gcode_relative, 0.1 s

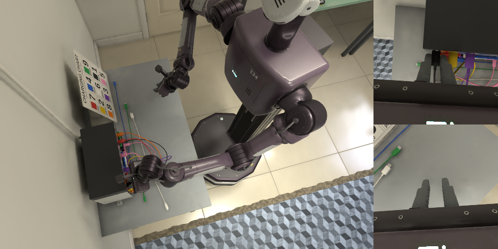R 347 -297 119, 33 -48 -81, -82 -57 0, 21. L 647 83 204, 45 -11 -89, -23 -97 0, 14. Base. Camera 565 313 1255, -21 -30 -93, -88 48 4

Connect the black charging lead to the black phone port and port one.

T1 G91 G1 X-0.3 Y-0.1 Z0.1
T2 G91 G1 X-0.6 Y0.1 Z0.2 A0.0 B0.0 C0.0 S29.2
